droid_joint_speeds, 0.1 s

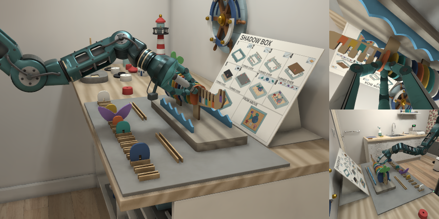R joints -48 34 77 -44 -63 -69, 570 456 132, 52 63 -58, -78 63 -1, 0, tips 0 -14 151, 5 3 152, -5 3 152. Torso joints 655. Base. Camera 970 -478 406, -44 84 -32, 89 47 0

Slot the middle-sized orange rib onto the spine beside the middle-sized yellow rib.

[0.00, 0.00, 0.00, 0.00, 0.00, 0.00, 0.95, 0.000, -0.082, 0.053, 0.106, 0.058, 0.102, -0.102, 0.058, 0.107, 0.000, 0.000, 0.000, 0.00]
